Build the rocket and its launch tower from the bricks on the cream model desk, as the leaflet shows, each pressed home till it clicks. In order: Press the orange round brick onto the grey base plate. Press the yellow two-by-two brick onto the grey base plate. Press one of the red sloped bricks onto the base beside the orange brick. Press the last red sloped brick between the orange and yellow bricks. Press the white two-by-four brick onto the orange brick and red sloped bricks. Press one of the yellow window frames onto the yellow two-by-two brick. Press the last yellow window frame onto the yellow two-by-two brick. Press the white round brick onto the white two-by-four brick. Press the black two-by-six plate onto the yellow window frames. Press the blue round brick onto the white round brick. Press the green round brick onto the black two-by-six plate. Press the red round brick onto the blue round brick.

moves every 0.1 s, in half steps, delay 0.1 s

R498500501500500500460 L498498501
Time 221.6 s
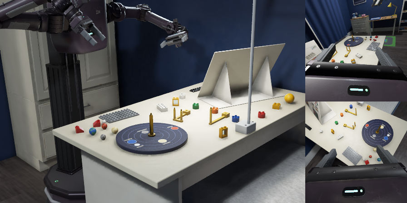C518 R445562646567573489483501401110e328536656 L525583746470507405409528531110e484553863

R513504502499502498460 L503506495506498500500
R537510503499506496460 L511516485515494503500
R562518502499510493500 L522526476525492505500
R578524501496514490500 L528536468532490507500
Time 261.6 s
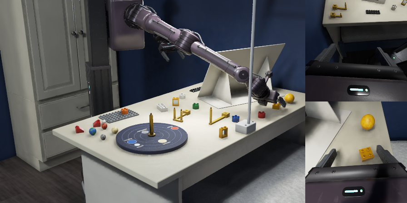C518 R639646676554557562575501434110e537570674 L536624838544557431416500446110e435555902

hold
R496500501500500500460
R496502501500500500460
R498502502500500500460
hold
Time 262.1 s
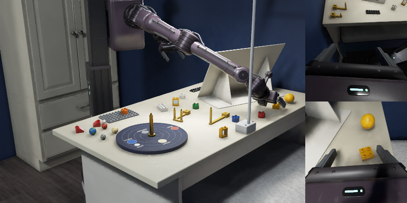C518 R639646676554557562575501434110e537571675 L536624838544557431416500446110e435555902

hold
R496496501500500500460
R496496501500500500460
R496496501500500500460
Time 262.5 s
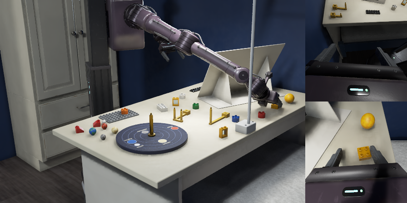C518 R639647676553557562575501434070e538571675 L536624838544557431416500446110e435555902

R498498502500500500460
R498498502498500498460
R497496504498500498461
R496496501500500500500
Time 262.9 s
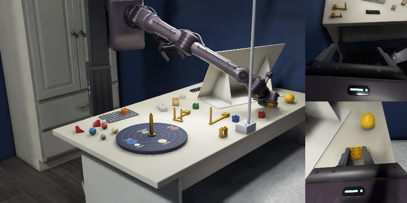C518 R639647676554557562575500434030e537571674 L536624838544557431416500446110e435555902

hold
hold
R498480502
R496462501500502500500
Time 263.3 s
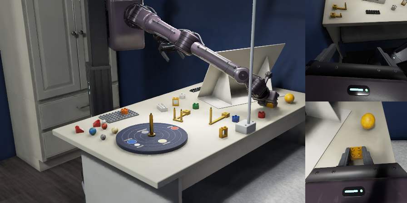C518 R639646676554557562576500434030e537569673 L536624838544557431416500446110e435555902

R492444499500504500500
R490430503500508500500
R483418504500516500500
R477408505500520500500
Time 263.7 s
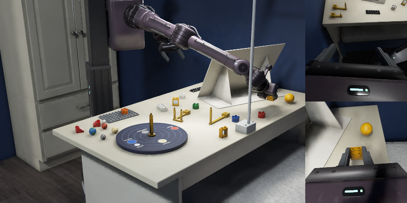C518 R638633676557557559572500430030e527557660 L536624838544557431416500446110e435555902

R473404506500524500500
R475404509500524500500
R477416509500520500500
R481434507500516500500
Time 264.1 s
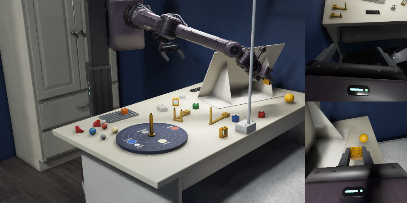C518 R633615676566557548559500419030e514548653 L536624838544557431416500446110e435555902

R489462505500510500500
R496486501
hold
hold
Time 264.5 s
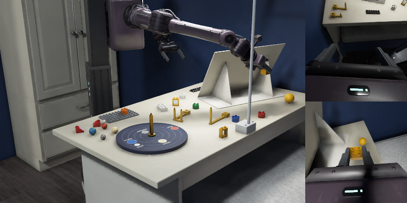C518 R631606677569558543552500415030e508545650 L536624838544557431416500446110e435555902

hold
hold
B499500498
B498500493
B496501485
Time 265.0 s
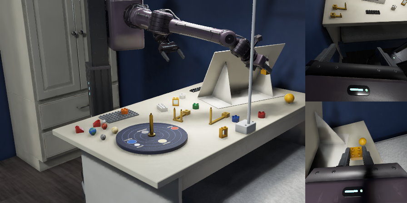C518 R631606677569558543552500415030e508545650 L536624838544557431416500446110e435555902

B493502476
B491502467
B489502459
B486503452
